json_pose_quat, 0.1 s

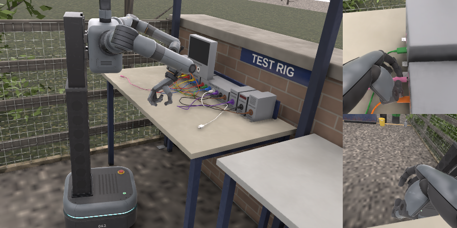R 278 -436 990, 4 -47 -88, -97 19 -15, 18, tips 17 23 108, 26 71 109, 6 44 75, -13 40 67. L 587 426 877, 54 -10 -84, 54 -73 43, 0, tips 14 -35 107, 25 -55 109, 6 -45 64, -14 -43 56. Base. Camera -25 -1766 1568, 24 88 -41, 97 -23 7
{"right": {"position": [0.278, -0.436, 0.990], "rotation": [0.133, 0.604, -0.759, 0.205], "gripper": 0.018, "thumb": [0.017, 0.023, 0.108], "index": [0.026, 0.071, 0.109], "middle": [0.006, 0.044, 0.075], "ring": [-0.013, 0.040, 0.067]}, "left": {"position": [0.587, 0.426, 0.877], "rotation": [0.146, 0.897, 0.340, 0.243], "gripper": 0.000, "thumb": [0.014, -0.035, 0.107], "index": [0.025, -0.055, 0.109], "middle": [0.006, -0.045, 0.064], "ring": [-0.014, -0.043, 0.056]}, "base": [0.000, 0.000, 0.000]}

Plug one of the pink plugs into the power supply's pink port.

{"right": {"position": [0.279, -0.436, 0.990], "rotation": [0.134, 0.604, -0.759, 0.204], "thumb": [0.017, 0.022, 0.108]}, "left": {"position": [0.593, 0.426, 0.880], "rotation": [0.150, 0.894, 0.339, 0.250], "thumb": [0.019, -0.047, 0.102], "index": [0.024, -0.042, 0.102]}}
